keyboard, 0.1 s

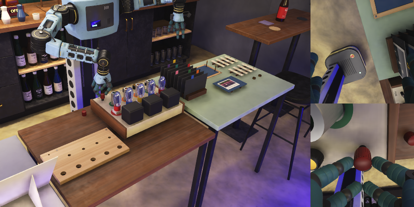R -237 837 1394, -12 97 19, -84 0 -54, 22, tips 19 -18 130, 19 20 131, -19 8 127, -19 -8 127. L 175 647 1858, 0 100 0, 39 0 -92, 112, tips 19 66 131, 19 -66 131, -19 -66 131, -19 66 131. Base. Camera 952, 4 54 84, 100 -7 0

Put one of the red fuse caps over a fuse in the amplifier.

R> a2 r4 s2 i1 q9 j1 z10 thumb 0 -1 0 index 0 1 0 middle 0 4 1 ring 0 -4 1
